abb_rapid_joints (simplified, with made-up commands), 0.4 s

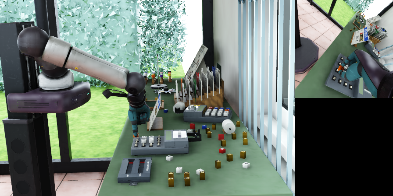R joints 72 73 66 103 -35 61 -97, 412 -78 75, 0 0 -100, -20 98 0, 6, tips 16 31 124, 16 59 126, 6 45 63, -10 43 56, -22 42 51. Torso joints 718. Base. Camera 828 -1436 501, -25 95 -21, 97 25 -5
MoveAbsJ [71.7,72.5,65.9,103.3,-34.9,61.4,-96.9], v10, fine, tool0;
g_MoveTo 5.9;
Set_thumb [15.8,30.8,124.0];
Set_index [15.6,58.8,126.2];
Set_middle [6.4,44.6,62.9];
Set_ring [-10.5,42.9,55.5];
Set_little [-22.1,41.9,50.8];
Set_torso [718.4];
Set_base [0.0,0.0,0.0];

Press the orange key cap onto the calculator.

MoveAbsJ [71.0,73.9,64.3,102.9,-35.9,59.8,-97.1], v20, fine, tool0;
g_MoveTo 0.0;
Set_thumb [17.9,48.7,119.0];
Set_index [19.6,39.4,119.1];
Set_ring [-10.7,43.1,55.2];
Set_little [-21.4,41.0,51.3];
Set_base [0.0,0.1,0.0];
